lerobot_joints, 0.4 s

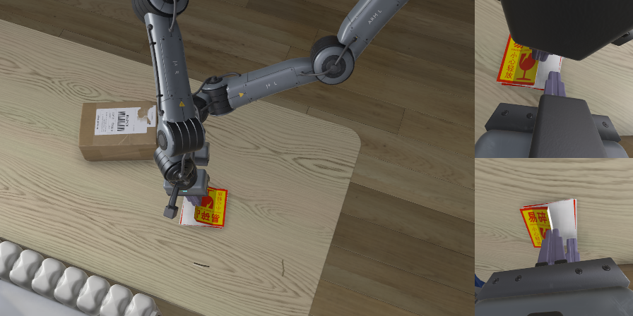R joints 86 2 -124 43 -57 29 -56, 620 -80 56, -5 16 -99, 27 -95 -17, 0. L joints 40 -16 -75 48 33 -70 58, 590 -117 23, 68 19 -71, 28 -96 0, 0. Torso joints 394. Camera 1074 204 1325, -42 -16 -89, -36 93 0
{"right_j1.pos": 86.0, "right_j2.pos": 2.2, "right_j3.pos": -124.0, "right_j4.pos": 43.2, "right_j5.pos": -56.6, "right_j6.pos": 29.2, "right_j7.pos": -55.9, "right_grip.pos": 0, "left_j1.pos": 40.1, "left_j2.pos": -16.1, "left_j3.pos": -75.2, "left_j4.pos": 47.6, "left_j5.pos": 32.6, "left_j6.pos": -70.4, "left_j7.pos": 57.8, "left_grip.pos": 0, "t1.pos": 393.9}

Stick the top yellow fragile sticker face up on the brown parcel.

{"right_j1.pos": 89.7, "right_j2.pos": 8.0, "right_j3.pos": -118.9, "right_j4.pos": 45.7, "right_j5.pos": -56.7, "right_j6.pos": 38.0, "right_j7.pos": -58.7, "right_grip.pos": 0, "left_j1.pos": 40.1, "left_j2.pos": -16.1, "left_j3.pos": -75.2, "left_j4.pos": 47.6, "left_j5.pos": 32.6, "left_j6.pos": -70.4, "left_j7.pos": 57.8, "left_grip.pos": 0, "t1.pos": 393.9}
